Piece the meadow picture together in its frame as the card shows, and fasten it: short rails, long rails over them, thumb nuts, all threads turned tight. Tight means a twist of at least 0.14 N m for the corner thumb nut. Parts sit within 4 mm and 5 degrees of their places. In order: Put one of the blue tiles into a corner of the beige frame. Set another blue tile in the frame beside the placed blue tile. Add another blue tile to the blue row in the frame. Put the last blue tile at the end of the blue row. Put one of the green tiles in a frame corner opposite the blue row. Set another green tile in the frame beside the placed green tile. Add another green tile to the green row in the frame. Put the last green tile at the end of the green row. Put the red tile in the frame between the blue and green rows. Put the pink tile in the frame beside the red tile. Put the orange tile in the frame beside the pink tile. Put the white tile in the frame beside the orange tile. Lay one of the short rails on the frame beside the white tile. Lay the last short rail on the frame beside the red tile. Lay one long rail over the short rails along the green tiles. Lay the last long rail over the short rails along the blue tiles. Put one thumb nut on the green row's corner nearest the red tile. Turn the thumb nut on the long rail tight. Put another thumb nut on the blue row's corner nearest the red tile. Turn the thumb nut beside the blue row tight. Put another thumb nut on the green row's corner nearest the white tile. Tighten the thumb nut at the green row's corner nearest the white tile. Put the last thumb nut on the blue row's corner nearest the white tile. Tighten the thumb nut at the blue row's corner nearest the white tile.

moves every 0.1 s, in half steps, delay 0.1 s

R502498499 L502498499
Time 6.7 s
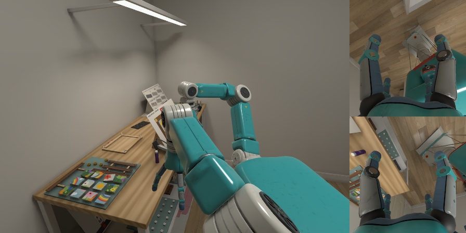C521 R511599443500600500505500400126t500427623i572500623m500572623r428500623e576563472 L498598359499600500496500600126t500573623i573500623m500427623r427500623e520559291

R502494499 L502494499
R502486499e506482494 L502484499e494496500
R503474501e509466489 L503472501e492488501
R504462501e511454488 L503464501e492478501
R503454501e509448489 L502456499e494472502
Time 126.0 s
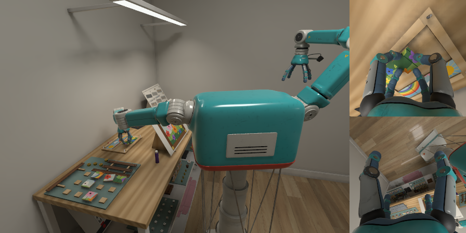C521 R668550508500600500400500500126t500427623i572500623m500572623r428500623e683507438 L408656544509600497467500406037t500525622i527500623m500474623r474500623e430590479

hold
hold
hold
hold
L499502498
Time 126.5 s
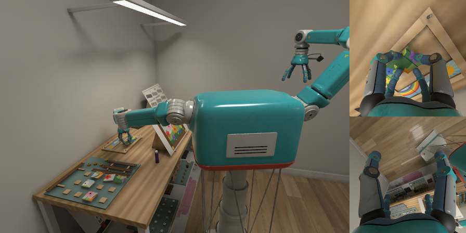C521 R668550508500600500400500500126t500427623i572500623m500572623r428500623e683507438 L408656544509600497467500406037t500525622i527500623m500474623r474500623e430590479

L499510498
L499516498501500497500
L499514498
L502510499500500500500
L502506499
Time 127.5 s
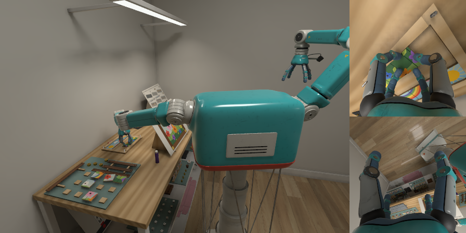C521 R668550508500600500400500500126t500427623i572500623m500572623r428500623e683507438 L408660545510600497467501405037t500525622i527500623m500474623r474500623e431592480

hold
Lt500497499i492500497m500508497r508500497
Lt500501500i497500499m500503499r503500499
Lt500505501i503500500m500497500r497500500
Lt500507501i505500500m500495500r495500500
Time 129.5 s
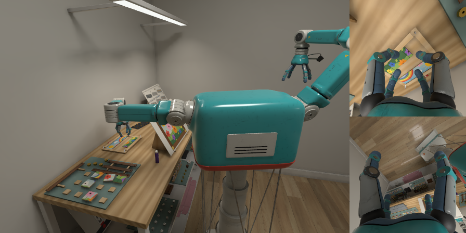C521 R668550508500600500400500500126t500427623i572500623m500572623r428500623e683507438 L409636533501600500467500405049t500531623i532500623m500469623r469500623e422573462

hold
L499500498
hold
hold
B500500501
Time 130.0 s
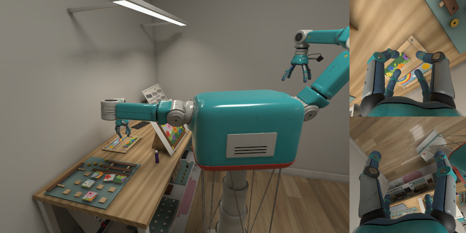C521 R668550508500600500400500500126t500427623i572500623m500572623r428500623e683508438 L410635528500600500468500405049t500531623i532500623m500469623r469500623e421569457

B500500510
B500500528
R499498498 B500500547
L498498496 B500501556
R499498503 B500502558
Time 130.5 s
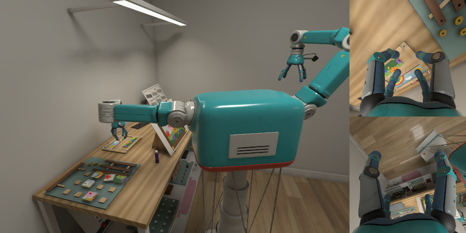C521 R663550515500600500400500493126t500427623i572500623m500572623r428500623e683508446 L405635517500600500474500403049t500531623i532500623m500469623r469500623e421569447

R499498503 L499498498 B501503554
B501504540
R500498500 B500505520
R503498497 L503498501
L503496501
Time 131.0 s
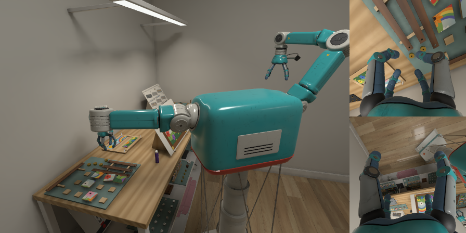C521 R651550529500600500402500478126t500427623i572500623m500572623r428500623e682507463 L395635492500600500489500401049t500531623i532500623m500469623r469500623e422569425

L502498499
hold
hold
hold
L507498489 B500500500
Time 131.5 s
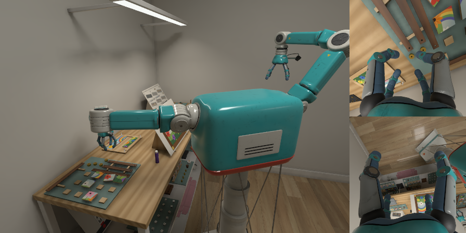C521 R652550528500600500402500478126t500427623i572500623m500572623r428500623e682508462 L396635491500600500489500401049t500531623i532500623m500469623r469500623e422569425

L514498477500502500500
L521496462500516500500
L528496457500532500500
L534498449500550500500
L540496441499562498500
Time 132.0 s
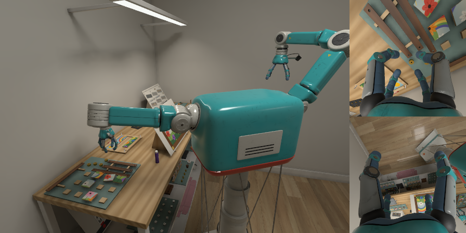C521 R652550528500600500402500478126t500427623i572500623m500572623r428500623e682508462 L400635484500600500477500403049t500531623i532500623m500469623r469500623e424560419

L544496433499572498500
L543496432499580498500
L539498433499584498500
L539500433501586497500
L541508432501586497500
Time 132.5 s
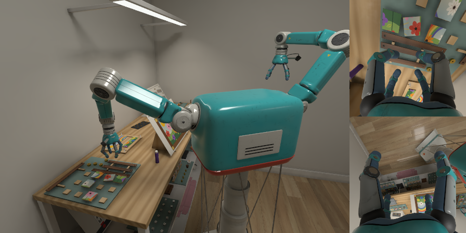C521 R652550528500600500402500478126t500427623i572500623m500572623r428500623e682508463 L411635467500600500421500439049t500531623i532500623m500469623r469500623e435531421

L540516435499584498500
L534532443500578500500
L527544453500570500500
L518548471499556498500
L508546485499544498500
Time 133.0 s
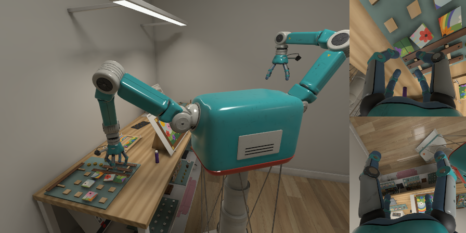C521 R652550528500600500402500478126t500427623i572500623m500572623r428500623e682508463 L420642451500600501400500508049t500531623i532500623m500469623r469500623e438526418

L504538492500526500500
L502526499
L500514500
hold
hold
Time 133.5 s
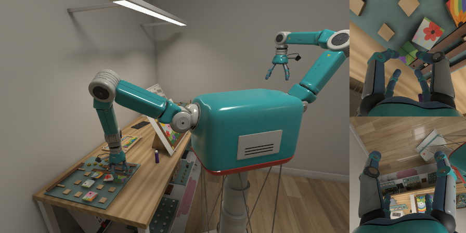C521 R652550528500600500402500478126t500427623i572500623m500572623r428500623e682508463 L422652449500600500404500529049t500531623i532500623m500469623r469500623e434533418

hold
hold
hold
hold
L496514495
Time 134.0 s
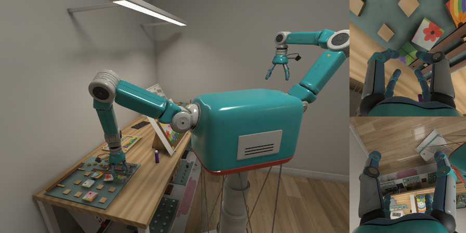C521 R652550528500600500402500478126t500427623i572500623m500572623r428500623e682508463 L422652449500600500404500529049t500531623i532500623m500469623r469500623e434533418

L495530491500502500500
L496532493
L497526497
L499514498
hold
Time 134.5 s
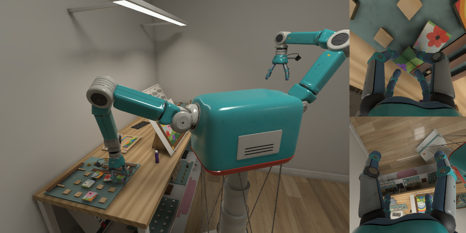C521 R651550528500600500402500478126t500427623i572500623m500572623r428500623e682508463 L421658448500600500404500529049t500531623i532500623m500469623r469500623e431539418

hold
Lt500498500i498500500m500503499r502500500
L500498500t500496500i495500500m500506499r509500500
Lm500505500
Lt500498500i495500500m500504500r498500500
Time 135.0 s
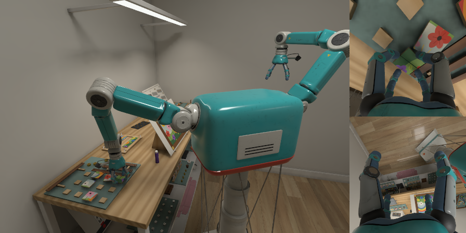C521 R652550528500600500402500478126t500427623i572500623m500572623r428500623e682508463 L421659448500600500404500529046t500530623i530500623m500471623r470500623e430540418

Li499500500m500501500r501500500
Lt500495499i493500498m500507498r507500498
Lt500493498i490500497m500510497r512500497
hold
Li490500497m500509497r510500497
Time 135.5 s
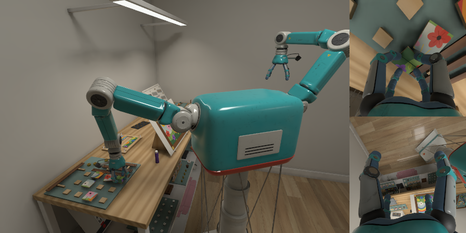C521 R652550528500600500402500478126t500427623i572500623m500572623r428500623e682508463 L421659448500600500404500529037t500525622i526500623m500474623r474500623e431540418

hold
hold
L500478500
L499450503
L497422516498492501500
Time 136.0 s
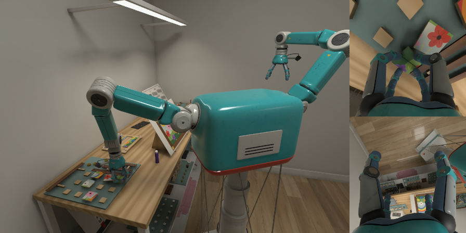C521 R651550528500600500402500478126t500427623i572500623m500572623r428500623e682508463 L421657448500600500404500529037t500525622i526500623m500474623r474500623e431538418

L495406531498480501500
L489414562497466499500i492500497m500508497r509500497
L481436592497454497500t500498499i494500498m500506498r507500498e494510500
L477466610495446497500e461560504
L473486620494440500500e437610501
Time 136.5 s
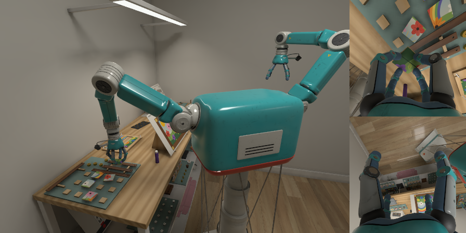C521 R652550528500600500402500478126t500427623i572500623m500572623r428500623e682508463 L418637461501600499400501506037t500525622i526500623m500474623r474500623e437528419

L475496611494436502500t500498499i493500497m500506498r508500497e432656497
L472498603494434502500t500498500i491500497m500506498r510500497e444676516
L474498607494432502500t500498500i490500497m500506498
L476500615492432502500t500498500
L478502621490432503500t500497499i493500498m500505498r508500497
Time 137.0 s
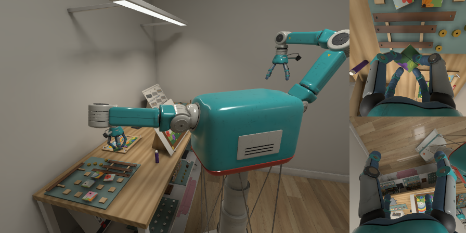C521 R651549528500600501402500478126t500427623i572500623m500572623r428500623e682507462 L411635491504600495414501449028t500522621i522500621m500480621r479500622e423567425

L478502621493434504500t500503502i505500503m500495503r496500503
L482508607493446504500t500502501i503500502m500497502r497500502
L489506558497472503500t500503502i505500503m500495503r494500503
L497502516t500500501
hold
